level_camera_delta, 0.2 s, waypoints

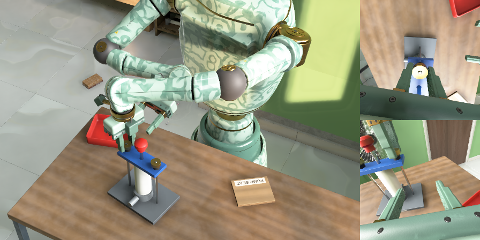R -114 1236 1226, -59 31 -75, -79 0 62, 64. L -147 1189 1099, 1 100 0, 74 0 67, 28. Base. Camera 1394, 1 70 71, 100 -1 0

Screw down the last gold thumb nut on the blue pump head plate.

R500500500 L500501500501517500492 B500500500
